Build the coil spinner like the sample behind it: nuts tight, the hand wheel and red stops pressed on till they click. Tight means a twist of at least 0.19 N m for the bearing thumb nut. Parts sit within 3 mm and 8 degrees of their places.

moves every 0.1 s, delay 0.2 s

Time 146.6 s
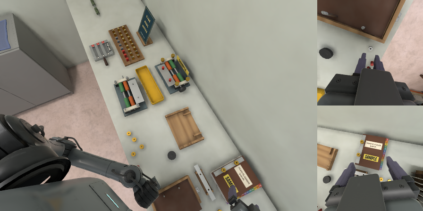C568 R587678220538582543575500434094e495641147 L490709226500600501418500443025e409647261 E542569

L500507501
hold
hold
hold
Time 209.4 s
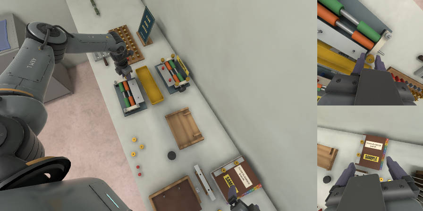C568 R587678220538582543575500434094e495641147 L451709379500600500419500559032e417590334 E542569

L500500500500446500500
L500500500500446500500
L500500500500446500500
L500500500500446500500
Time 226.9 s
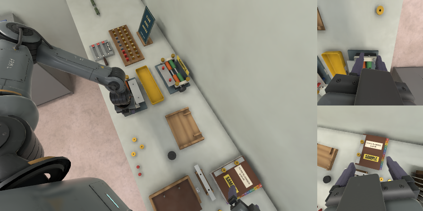C568 R587678220538582543575500434094e495641147 L461699314500600501405500469036e402586330 E542569

L508504451500451500500e520523500
L507514455500460500500e521528497
L506523463500471500500e520529495
L504526476500483500500e514523494
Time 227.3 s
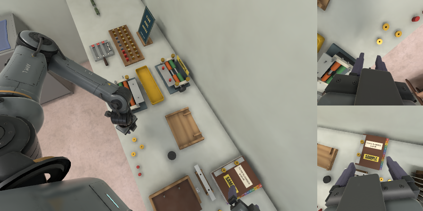C568 R587678220538582543575500434094e495641147 L465701293500600500452500413036e408594330 E542569

L501525489500492500500e507516494
L499520497e503509496
L500514500
hold
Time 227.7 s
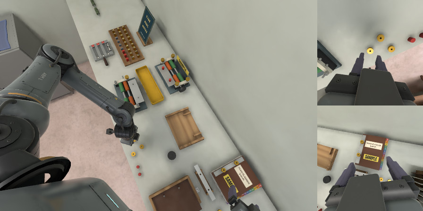C568 R587678220538582543575500434094e495641147 L466712284500600500473500404036e415605328 E542569

L500501500
hold
hold
L500506500
L500514500
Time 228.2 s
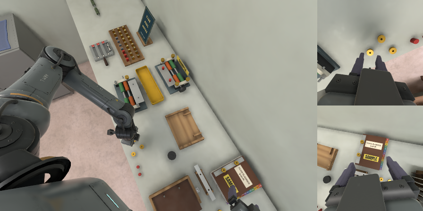C568 R587678220538582543575500434094e495641147 L466714284500600500473500404036e415606327 E542569

L500520500500499500500
L501522500
L500518500
L500512500
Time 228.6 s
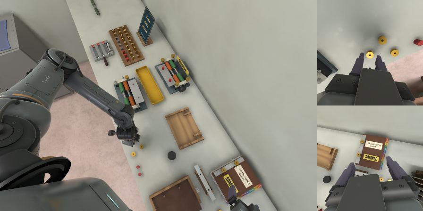C568 R587678220538582543575500434094e495641147 L466720284500600500473500404036e416609326 E542569

L499506500
hold
hold
L500500500500500500464
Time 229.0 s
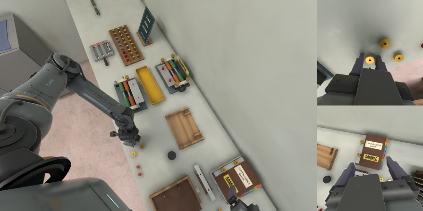C568 R587678220538582543575500434094e495641147 L466726284500600500473500404036e417611325 E542569

hold
hold
hold
hold
hold
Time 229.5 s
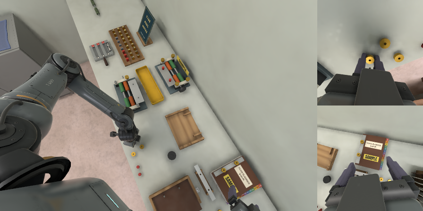C568 R587678220538582543575500434094e495641147 L466726284500600500473500404023e417611325 E542569

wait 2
L500492500
L500482500
L500467502e494484508
L499455504500498500500e491478510
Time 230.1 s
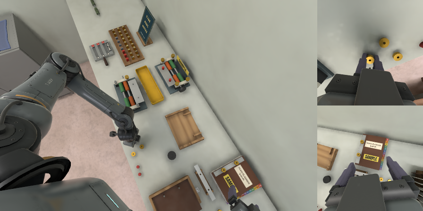C568 R587678220538582543575500434094e495641147 L466723284500600500473500404023e417611325 E542569

L495453515500490500500e483473509
L490460528500481500500
L484473541499470501500
L480487551499460501500
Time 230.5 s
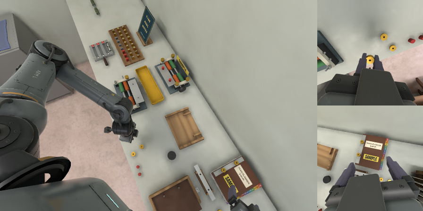C568 R587678220538582543575500434094e495641147 L464705288501600500483500401023e412602328 E542569

L479496556500455500500
L479499557501454500500
L479500557501453500500
L479500558500453500500
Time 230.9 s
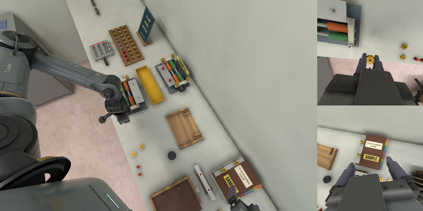C568 R587678220538582543575500434094e495641147 L456699311500600500543500410023e397589327 E542569

L479500558500453500500
L479500557501453500500e496490500
L479500557501454500500e501494502
L479500557500455500500
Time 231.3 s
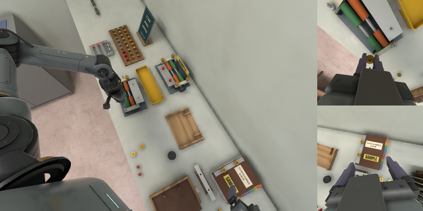C568 R587678220538582543575500434094e495641147 L446699336500600500592500461023e390584324 E542569

L480500554500463500500
L482500550501473500500
L485504540501484500500
L489508529500492500500
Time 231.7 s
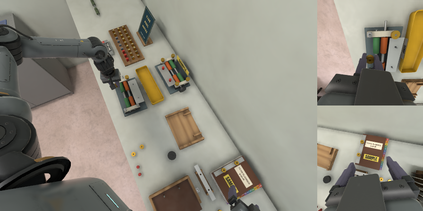C568 R587678220538582543575500434094e495641147 L437699361500600500598500522023e391583325 E542569

L494510516
L498510506
L499507501
hold
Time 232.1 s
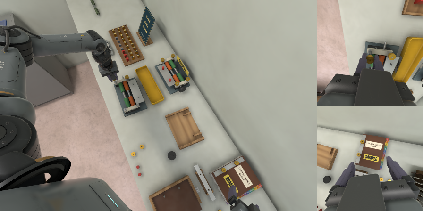C568 R587678220538582543575500434094e495641147 L433703372500600500594500533023e396586327 E542569

hold
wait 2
L500503500
L500506500
L501509499
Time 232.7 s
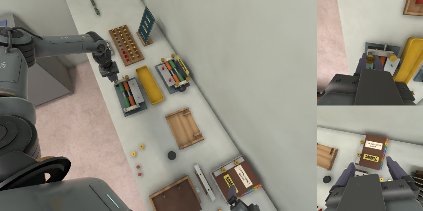C568 R587678220538582543575500434094e495641147 L433704372500600500595500533023e397587328 E542569

L500510500
L499509500
L500507500
hold
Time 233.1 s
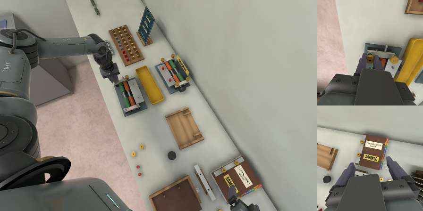C568 R587678220538582543575500434094e495641147 L433707372500600500595500533022e398589328 E542569

hold
L500502500501511500500
L500502500501525500500
L500502500500538500500
